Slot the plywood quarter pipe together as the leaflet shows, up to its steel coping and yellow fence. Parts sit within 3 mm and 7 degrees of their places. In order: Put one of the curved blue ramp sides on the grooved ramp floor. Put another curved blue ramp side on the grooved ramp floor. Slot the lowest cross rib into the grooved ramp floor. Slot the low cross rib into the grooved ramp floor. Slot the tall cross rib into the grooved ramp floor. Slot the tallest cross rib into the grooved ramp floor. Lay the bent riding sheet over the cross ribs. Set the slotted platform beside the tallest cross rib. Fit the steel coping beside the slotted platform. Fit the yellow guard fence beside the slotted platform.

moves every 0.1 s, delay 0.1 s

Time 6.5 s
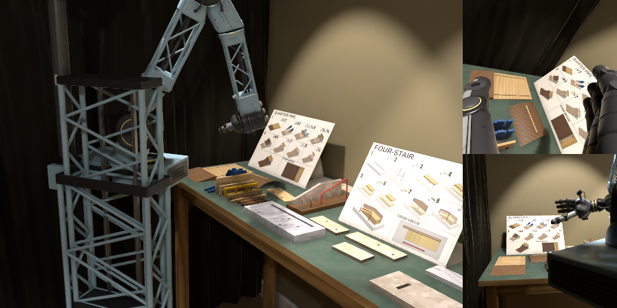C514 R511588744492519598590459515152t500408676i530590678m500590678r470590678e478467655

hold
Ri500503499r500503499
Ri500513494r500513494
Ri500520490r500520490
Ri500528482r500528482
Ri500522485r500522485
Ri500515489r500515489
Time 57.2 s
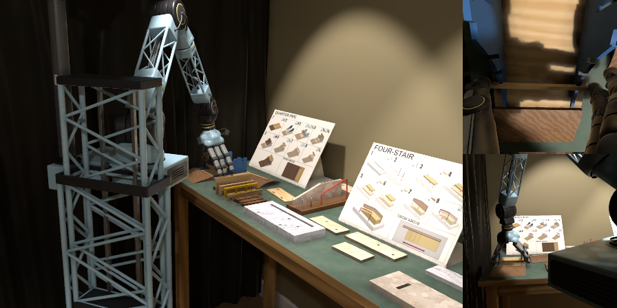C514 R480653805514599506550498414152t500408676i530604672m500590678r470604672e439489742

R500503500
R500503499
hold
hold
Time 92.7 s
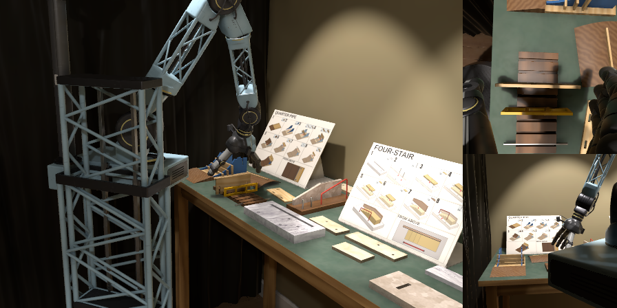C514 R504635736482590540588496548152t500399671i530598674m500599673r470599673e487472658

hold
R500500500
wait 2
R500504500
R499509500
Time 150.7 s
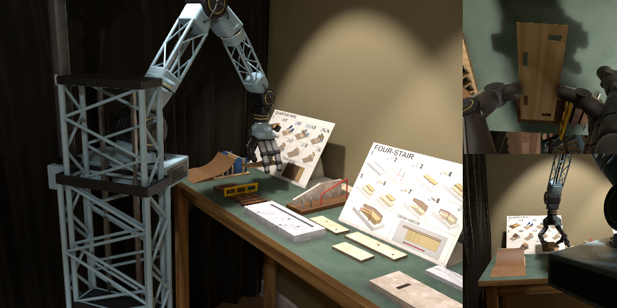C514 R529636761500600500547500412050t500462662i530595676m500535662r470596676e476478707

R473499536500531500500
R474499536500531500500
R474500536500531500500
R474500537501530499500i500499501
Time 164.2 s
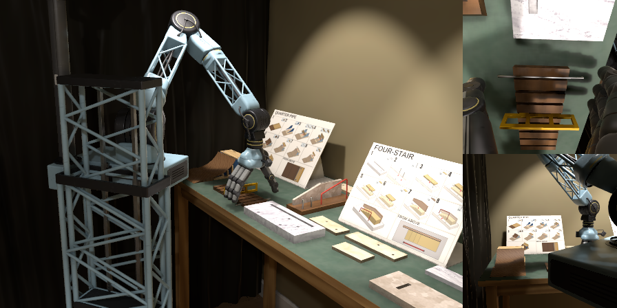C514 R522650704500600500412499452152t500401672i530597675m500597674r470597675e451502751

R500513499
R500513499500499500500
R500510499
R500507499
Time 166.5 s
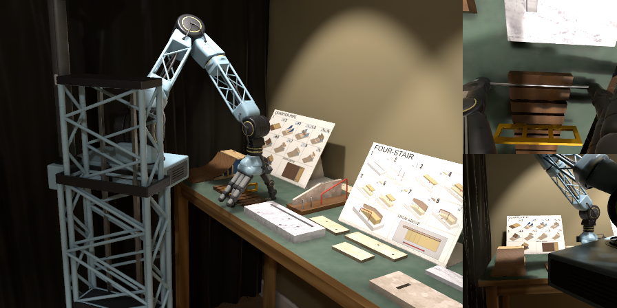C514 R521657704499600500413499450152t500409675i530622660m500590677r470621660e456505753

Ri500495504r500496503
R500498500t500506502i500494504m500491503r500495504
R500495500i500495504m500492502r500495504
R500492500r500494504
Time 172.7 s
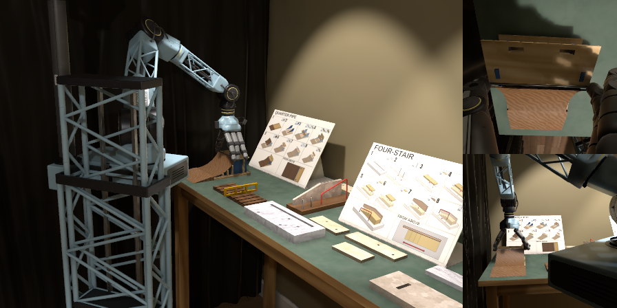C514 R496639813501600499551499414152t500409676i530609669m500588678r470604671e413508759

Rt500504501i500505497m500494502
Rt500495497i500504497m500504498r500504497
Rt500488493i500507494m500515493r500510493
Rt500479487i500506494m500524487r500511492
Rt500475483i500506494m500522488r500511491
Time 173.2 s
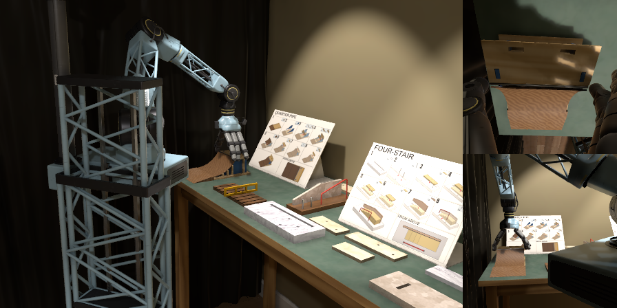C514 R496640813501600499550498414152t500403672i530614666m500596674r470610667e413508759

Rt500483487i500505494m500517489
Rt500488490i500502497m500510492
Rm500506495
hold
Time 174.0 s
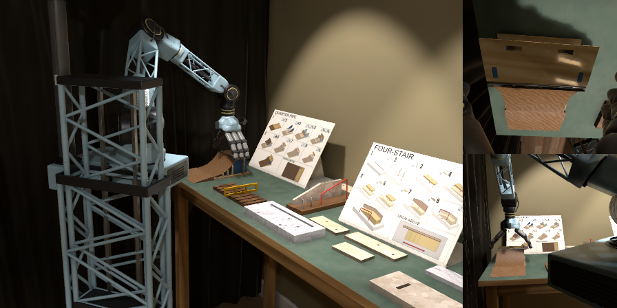C514 R496640811502600500553499415152t500386661i530613663m500613663r470613663e413507759

R504500470504486496500t500511509i500489509m500489508r500489509
R505500465505484495500t500511507i500488508m500489507r500489508
R505500462505483494500t500504503i500494504m500494504r500494504
R505500461505483494500t500505503i500495503m500495503r500495503e515469472
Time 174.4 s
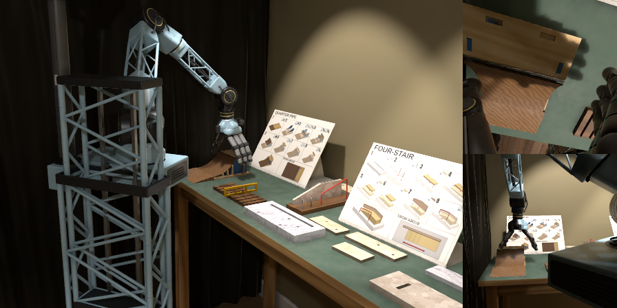C514 R498640799507599507570500428152t500398670i530600673m500601672r470600673e416497751

R505500463505483495500t500501501i500499501m500501500r500498501e522470470
R506500464506484496500t500504502i500497501m500499500r500497501e531470467
R506501466506485497500t500502501i500499501m500498501r500499501e537472465
R505500470505486498500t500502501i500498501m500498501r500498501e536477468
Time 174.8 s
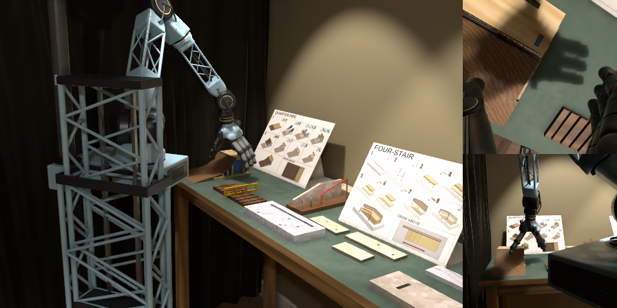C514 R500640784512598517585499447152t500401672i530597674m500599673r470597674e425484738

R504500473505487498500t500503501i500498501m500498501r500498501e530482472
R503500474505488498500t500499500i500499500m500501500r500499500e525486476
R503500474505489498500e522489479
R504500476504489498500t500501501i500499501m500499501r500499501e521491480
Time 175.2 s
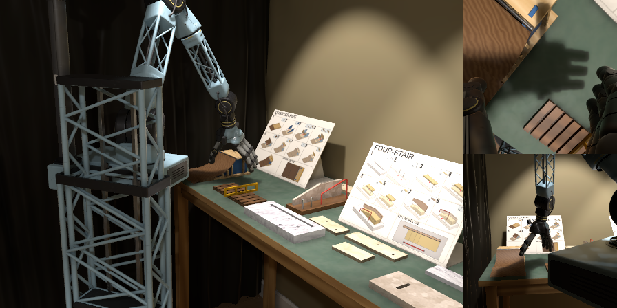C514 R502640773511596526593499464152t500402673i530595675m500598674r470595675e438476725

R504500476505488499500t500501500i500501500r500501500e523492480
R505500474505487500500e524494481
R506500473506487500500t500499499
R505500470507486499500
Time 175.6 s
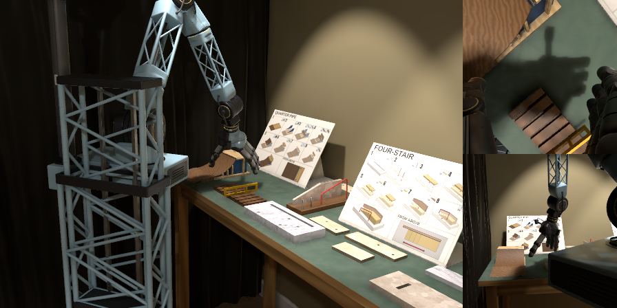C514 R504640762507594534598499481152t500402673i530596675m500596675r470596675e447473717

R506500466507484499500t500499500
R507500464508483500500
R507500463508482501500
R507501463508482501500
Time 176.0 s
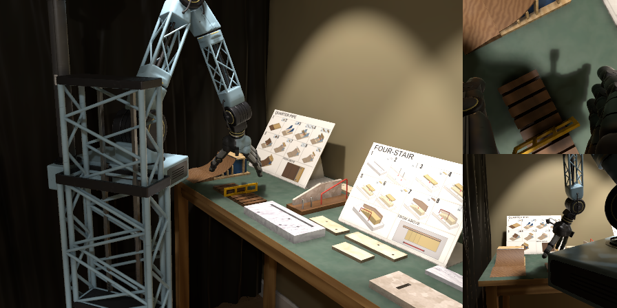C514 R506640748499589545600499504152t500401672i530596675m500596675r470596675e457472711

R507500463507483502500
R508501464507483502500
R508501464507482502500
R507503468507483503500
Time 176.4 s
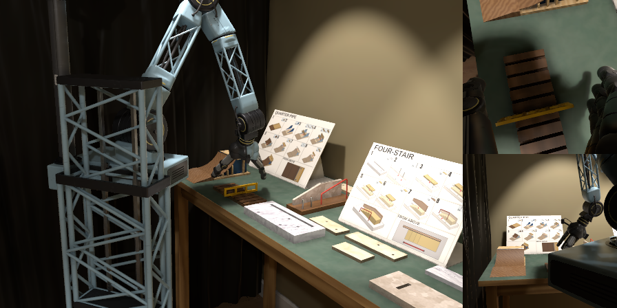C514 R508640733486584552596498529152t500401672i530596675m500596675r470596675e470475707

R506505473506485503500e536515493
R504506482504489503500
R502506490503493502500
R501504497501496501500
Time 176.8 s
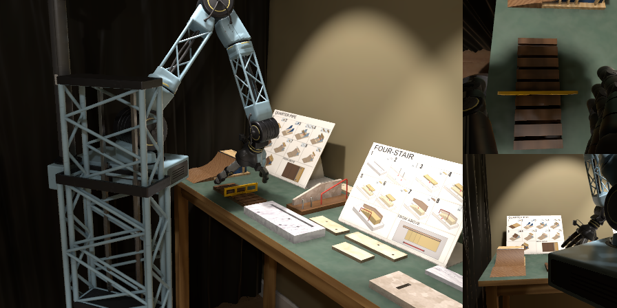C514 R510641723473579554589499547152t500401672i530596675m500596675r470596675e483480704

hold
hold
R500500500
hold
hold
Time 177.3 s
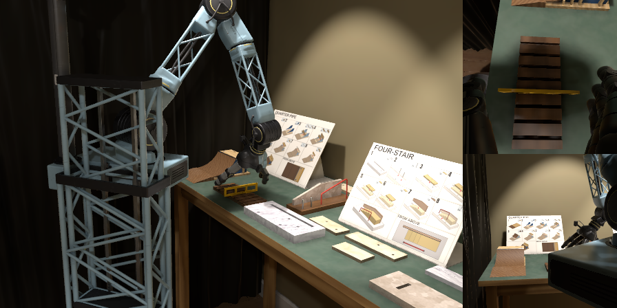C514 R510642722471579554587499549152t500401672i530596675m500596675r470596675e486482705

R500504499
R501509499
R501513499
R501514498
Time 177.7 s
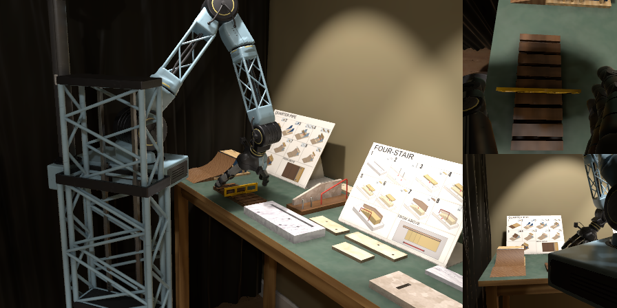C514 R511645722471579554587499549152t500401672i530596675m500596675r470596675e487484705

R500511499
R500507500
R500503500
hold
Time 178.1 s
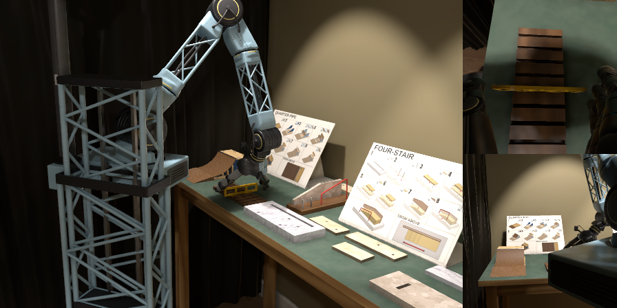C514 R511649722471579554587499549152t500401672i530596675m500596675r470596675e491487707

hold
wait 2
Ri500502499r500502499
Rt500502501i500509495m500499501r500510495
Rt500504502i500516491m500497502r500516491
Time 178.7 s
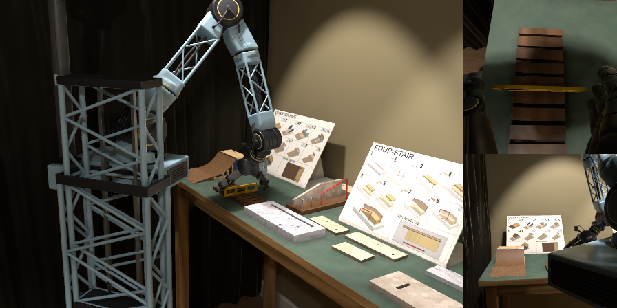C514 R511649722471579554587499549152t500401672i530597675m500596675r470597675e492487707

Rt500505503i500520488m500495503r500519489
Rt500505503i500517489r500516489
Ri500511492r500512491
Ri500508494r500509493
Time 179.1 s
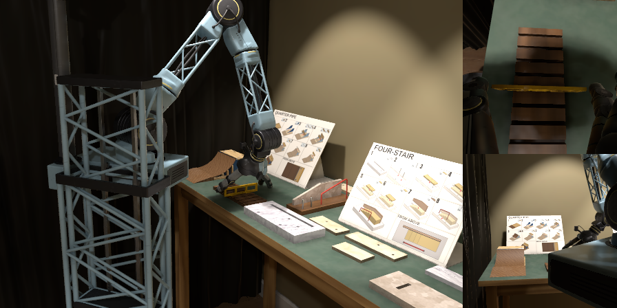C514 R511649722471579554587499549152t500406675i530618662m500592678r470617663e492487707

Ri500506495m500499500r500506495
hold
Rt500504500i500501499m500496500
Rt500505500m500495500
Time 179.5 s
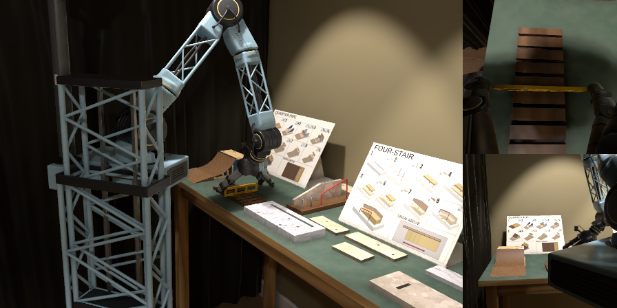C514 R511649722471579554587499549152t500408676i530625657m500590678r470624657e492487707

Rm500495500
Rt500504500m500495500
Rt500500501m500498501
Rt500503502i500495504m500493503r500496504
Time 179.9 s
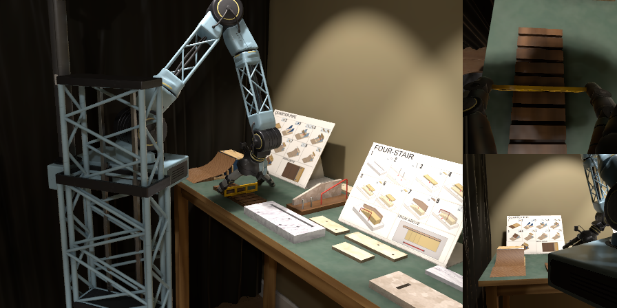C514 R511649722471579554587499549150t500412676i530625657m500585678r470625657e492487707

R500498500i500493506r500493506
R500494500t500505501i500493506m500493502r500493506
R499491500i500492506r500492506
R499490500i500492506r500492506
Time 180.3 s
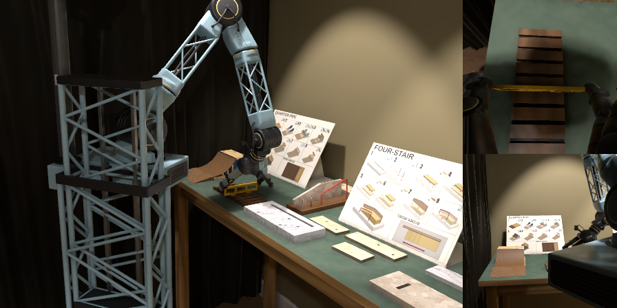C514 R511647722471579554587499549149t500412677i530618662m500584679r470618662e491486706

R500493500i500492506r500492506
Ri500492505r500492505
R500499500i500493504r500494504
hold
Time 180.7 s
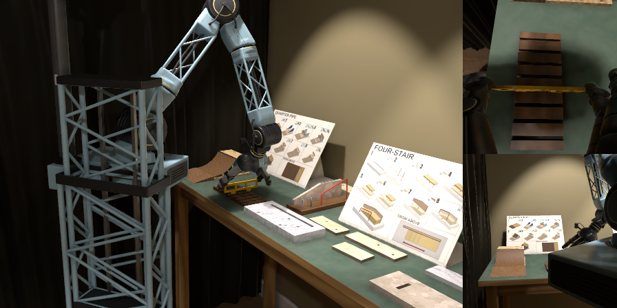C514 R511645722471579554587499549149t500412676i530608669m500584679r470609669e488484705

Ri500497502r500496502
R500497500500501500500
R500491500500504500500
R499481500499508500500
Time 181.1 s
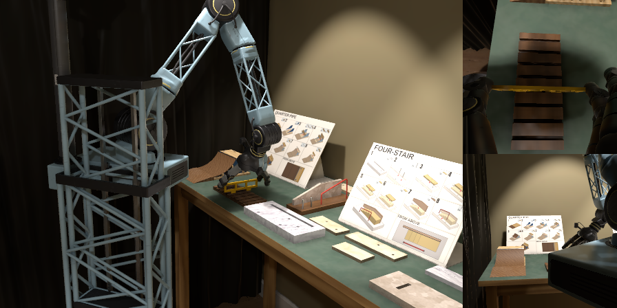C514 R511644722472579554588499548148t500412676i530604672m500584679r470604672e488484705

R498469500498512500500
R498464505497515500500
R498465512497517500500e450469480
R498475524496518500500
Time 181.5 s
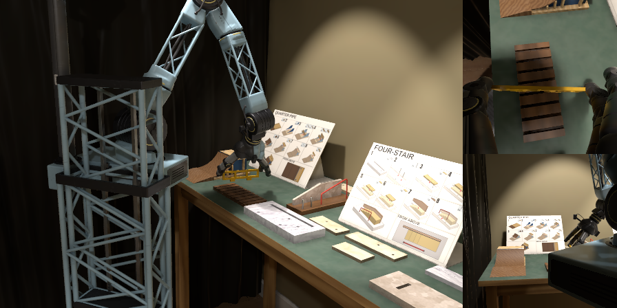C514 R510632723482581556595500530148t500412676i530604672m500584679r470604672e475473698

R498486536496519500500
R498495544497519501500
R498499548497519501500
R499500550497519501500
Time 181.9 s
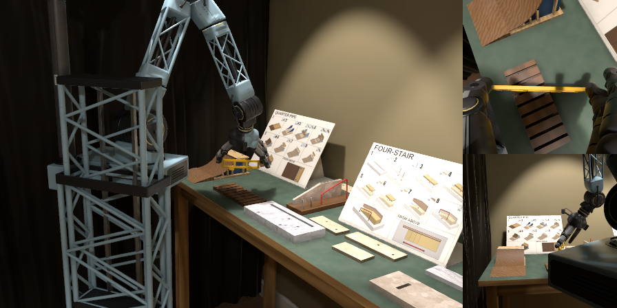C514 R510626738496583555600502503148t500412676i530604672m500584679r470604672e459466695

R498499551497519501500
R499500551497519501500
R499500550497519501500
R499500551497519501500
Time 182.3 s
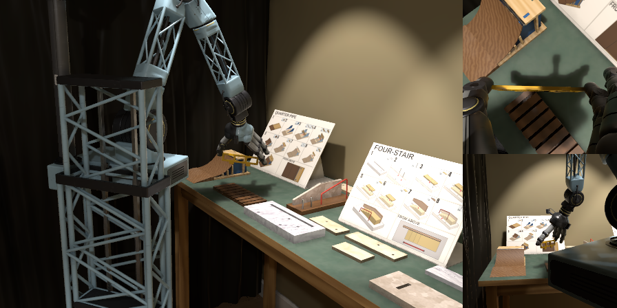C514 R510626759509586550597504476148t500412676i530604672m500584679r470604672e452466700

R498500551497519501500
R499500546497517501500
R499500536498513501500
R500499528499510501500
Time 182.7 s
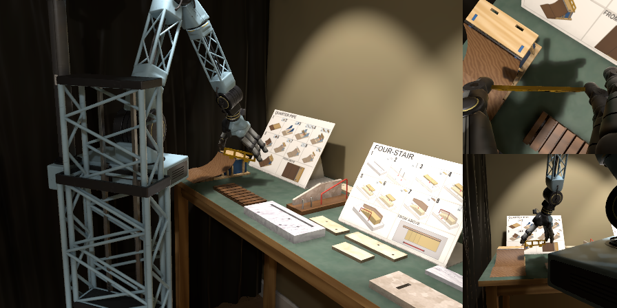C514 R510626779519588543587505451148t500412676i530604672m500584679r470604672e447468708

R500499525500509501500e489506517
R500499526499510501500e481508523
R499499526499510501500e475510527
R499499526499510501500t500505502m500495501e473512528
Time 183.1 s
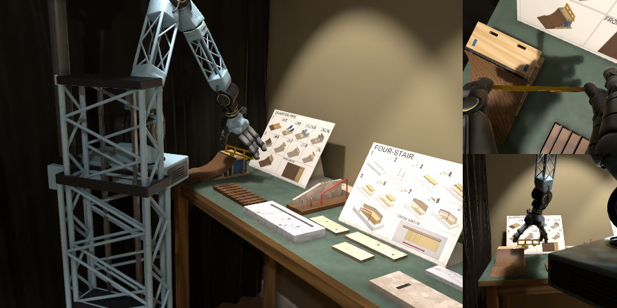C514 R510626790523589539579506440148t500412676i530604672m500584679r470604672e442471716

R500500526499510501500e474514527
R500500528499511501500e473516528
R500500531499512501500e471519530
R500499534499513501500e468523532
